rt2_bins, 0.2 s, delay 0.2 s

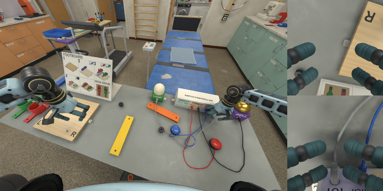R 435 -430 41, -10 3 -99, 24 97 0, 18, tips 19 -17 109, 19 17 109, -19 17 109, -19 -17 109. L 342 321 181, 0 0 -100, -1 100 0, 44, tips 19 30 114, 19 -30 114, -19 -30 114, -19 30 114. Base. Camera 131 2 586, 66 2 -75, 3 -100 0

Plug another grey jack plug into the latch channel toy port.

0 113 149 151 126 123 140 155 128 128 128 128 128 128 128 128 128 128 128 128 128 128 128 128 128 128 155 128 128 128 128 128 128 128 128 128 128 128 128 128 128 128
